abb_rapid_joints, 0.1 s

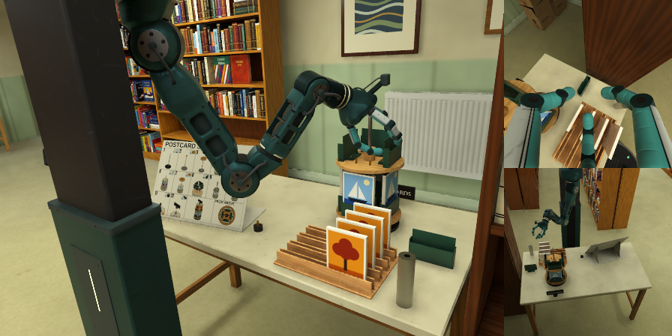R joints 49 19 125 22 -78 128, 434 -378 1075, 32 -59 -74, -94 -7 -34, 48, tips 0 -32 152, 28 16 152, -28 16 152. Torso joints 705. Base. Camera -454 -664 1333, 73 60 -32, 61 -79 -8
MoveAbsJ [49.0,19.5,125.0,22.5,-77.8,128.4], vmax, fine, tool0;
g_MoveTo 47.8;
Set_thumb [0.0,-32.3,152.4];
Set_index [27.9,16.1,152.1];
Set_middle [-27.8,16.1,152.1];
Set_torso [705.5];
Set_base [0.0,0.0,0.0];

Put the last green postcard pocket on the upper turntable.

MoveAbsJ [48.6,19.4,125.1,22.0,-77.8,128.6], vmax, fine, tool0;
g_MoveTo 47.7;
Set_thumb [0.0,-32.4,152.3];
Set_index [28.3,16.5,152.0];
Set_middle [-27.5,16.5,152.2];
Set_base [-1.9,0.0,-1.8];
